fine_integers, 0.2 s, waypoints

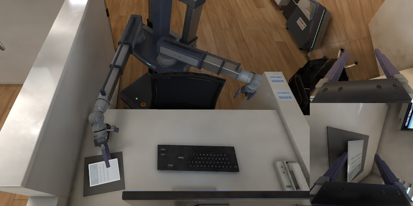R 799 452 816, 37 74 -57, 30 48 82, 80. L -151 725 716, -16 -5 -99, -56 83 5, 80. Camera 814 791 1782, -39 -37 -84, -71 71 1
79853,45232,81645,6706,25332,13498,7999,-15086,72550,71554,8776,-28418,-36,8000

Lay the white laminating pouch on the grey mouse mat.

79412,44497,81642,6712,25365,13451,7998,-15090,72548,71578,8778,-28418,-35,8000
